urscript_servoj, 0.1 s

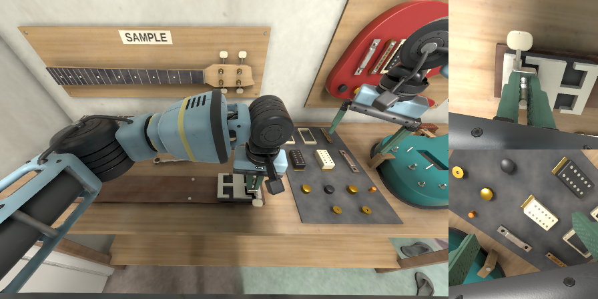R joints 133 58 -92 98 -80 99 -103, 510 -346 1018, -1 0 -100, 60 80 0, 110. L joints 112 1 -82 92 83 -98 84, 428 -76 920, 1 0 -100, 10 99 0, 10. Torso joints 390. Base. Camera 201 0 1294, 69 0 -72, 1 -100 0
servoj([2.3250, 1.0170, -1.6113, 1.7077, -1.4027, 1.7355, -1.7962]) # right
rq_move(0) # right
servoj([1.9487, 0.0194, -1.4283, 1.6109, 1.4557, -1.7142, 1.4715]) # left
rq_move(231) # left
set_torso([0.390])
set_base([0.000, 0.000, 0.0000])

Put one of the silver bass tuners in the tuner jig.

servoj([1.9446, 0.0298, -1.4296, 1.6244, 1.4537, -1.7134, 1.4750]) # left
rq_move(255) # left
